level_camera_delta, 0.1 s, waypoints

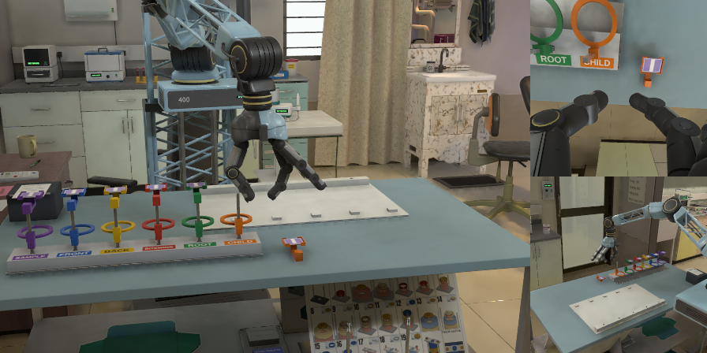R -12 369 1214, 3 100 1, 98 -3 19, 27, tips 0 -26 176, 30 123 158, 0 24 178, -30 123 159. Base. Camera 524, 0 27 96, 100 1 0

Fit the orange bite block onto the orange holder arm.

R526520495502499501501t500500500i500501499m500500500r500501499 B500500500
